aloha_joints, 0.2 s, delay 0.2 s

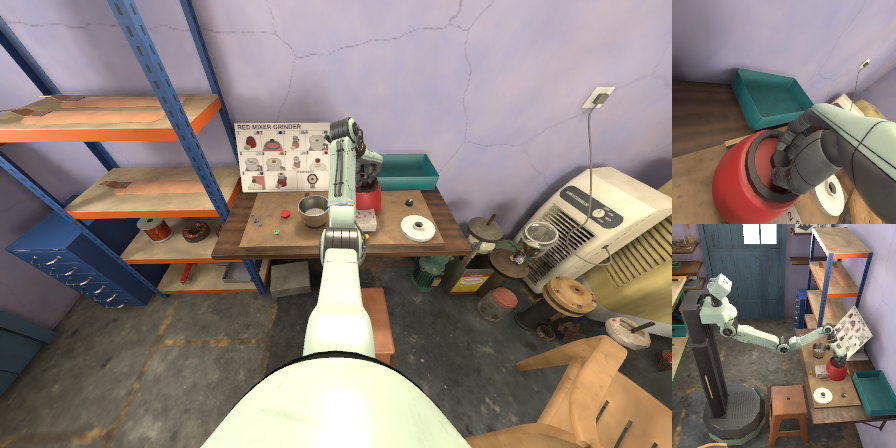R joints 2 60 63 -28 -96 41, 848 -111 152, 1 0 -100, 60 -80 1, 24, tips 18 34 149, 31 77 150, 8 77 150, -14 50 69. Torso joints 464. Base. Head 0 46. Camera 110 0 665, 70 0 -72, 0 -100 0
[0.035, 1.042, 1.103, -0.490, -1.681, 0.718, 0.21, 0.018, 0.034, 0.149, 0.031, 0.077, 0.150, 0.008, 0.077, 0.150, -0.014, 0.050, 0.069, 0.464, 0.000, 0.000, 0.000, -0.001, 0.803]

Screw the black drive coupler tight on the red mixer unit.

[-0.010, 1.175, 0.806, -0.646, -1.746, 1.121, 0.21, 0.019, 0.032, 0.149, 0.031, 0.078, 0.150, 0.008, 0.078, 0.150, -0.014, 0.050, 0.069, 0.463, 0.000, 0.000, 0.000, -0.004, 0.803]
